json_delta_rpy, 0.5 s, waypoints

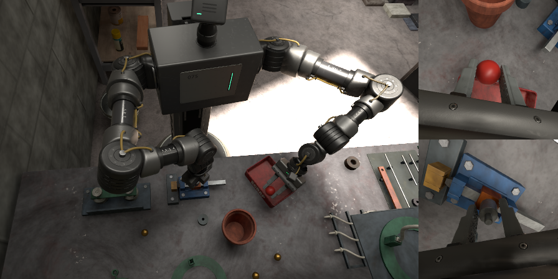R 387 -101 82, 0 0 -100, -55 84 0, 33. L 501 149 126, 23 -57 -79, -93 -37 0, 33. Base. Camera 724 -229 1080, -44 20 -88, 26 96 9

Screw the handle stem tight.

{"right": {"position": {"x": 0.3, "y": 0.0, "z": 0.5}, "rotation": {"roll": -0.1, "pitch": 0.0, "yaw": 53.2}}, "left": {"position": {"x": 0.2, "y": -0.3, "z": -0.1}, "rotation": {"roll": 0.1, "pitch": -0.1, "yaw": 0.0}, "grip": 0.00}}
